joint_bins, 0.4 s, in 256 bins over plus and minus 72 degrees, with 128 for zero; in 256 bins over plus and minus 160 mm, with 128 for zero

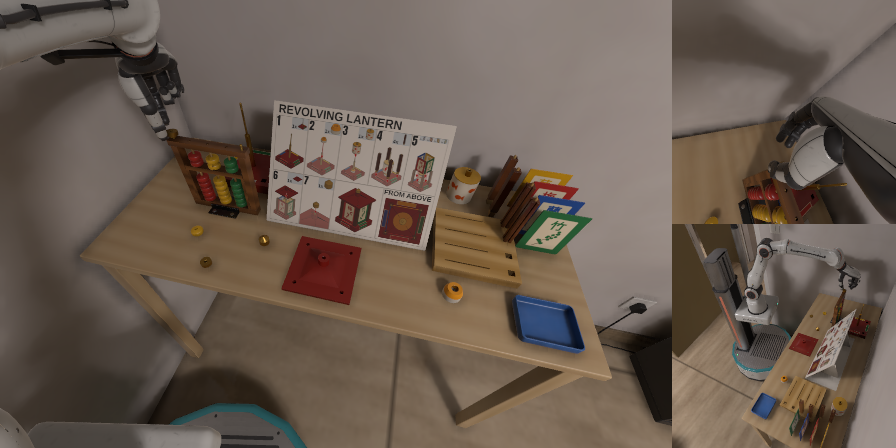R joints -2 19 81 7 57 -53, 729 108 232, 1 -1 -100, 86 51 0, 39, tips 25 36 176, 33 97 178, 9 97 178, -14 57 94, -30 56 85. Torso joints 373. Camera 107 -293 622, 66 -1 -75, 2 -100 3

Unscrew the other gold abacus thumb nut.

132 124 134 131 128 122 80 126 128 128 128 128 128 128 128 128 128 128 128 128 128 128 128
